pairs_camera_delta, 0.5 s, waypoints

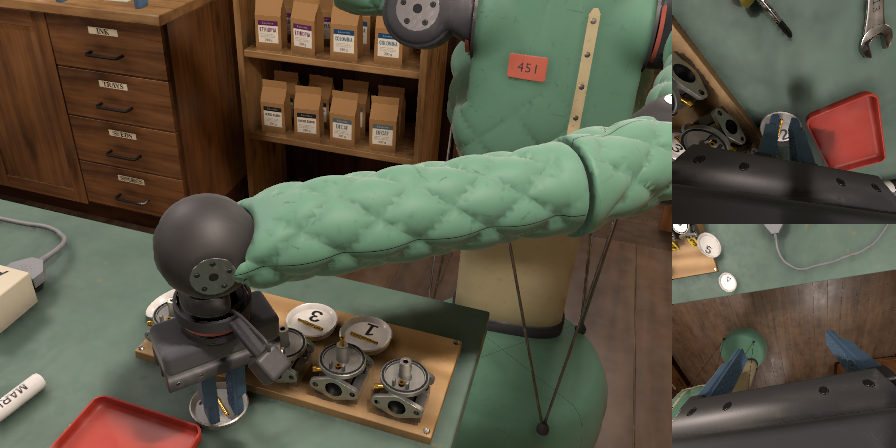R -317 -308 901, 0 84 54, -96 -15 23, 110. L -115 185 687, -3 80 60, -87 27 -41, 15. Camera 553, 0 -84 -54

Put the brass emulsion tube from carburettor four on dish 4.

R: position x=+0 y=+0 z=+0 | L: position x=-3 y=-40 z=-15 rotation rx=-15.1 ry=+10.7 rz=-1.1 grip=+7
